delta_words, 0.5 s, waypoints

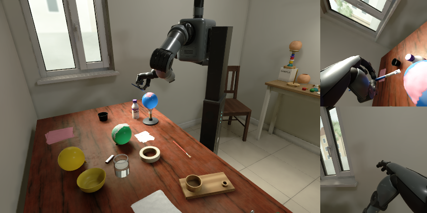R -30 246 1771, -82 56 -9, -33 -34 88, 96, tips 17 -36 107, 32 130 106, 6 131 107, -20 131 104. L -142 367 1147, -45 83 -31, 86 32 -40, 0, tips 17 -37 108, 24 -52 109, 6 -45 63, -14 -43 56. Base. Camera 648, 0 40 92, 100 1 0

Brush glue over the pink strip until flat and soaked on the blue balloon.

R right 0t500499498i500500500m500500500r500501500 L right 9 down 19 near 3 tipaway 0 open 1t501497499i500504497m500500500r500500500 B500500500
